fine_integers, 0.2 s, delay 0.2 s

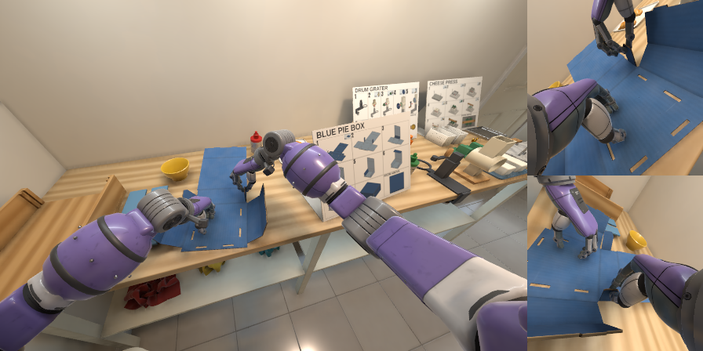R 584 -65 68, -1 0 -100, 55 84 -1, 9, tips 16 46 122, 22 57 124, 4 83 125, -13 84 122. L 510 79 17, -1 0 -100, -94 35 1, 41, tips 15 -19 124, 21 -75 125, 4 -76 125, -12 -76 121. Base. Camera 147 -20 507, 73 -18 -66, -24 -97 0
58438,-6501,6788,-8999,-30023,58,902,1578,4585,12189,2160,5707,12373,408,8266,12510,-1261,8360,12195,50994,7932,1709,17813,-25781,-85,4144,1487,-1893,12424,2101,-7505,12474,417,-7569,12479,-1243,-7555,12127,0,0,0

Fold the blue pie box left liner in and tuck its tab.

55731,-5580,6158,-8446,-30157,116,0,1773,6184,11435,2040,4429,11837,412,8273,12506,-1257,8380,12196,50571,8212,-144,17731,-25575,-675,4593,1491,-1814,12440,2105,-8121,12566,412,-7699,12658,-1240,-7575,12131,0,7,2
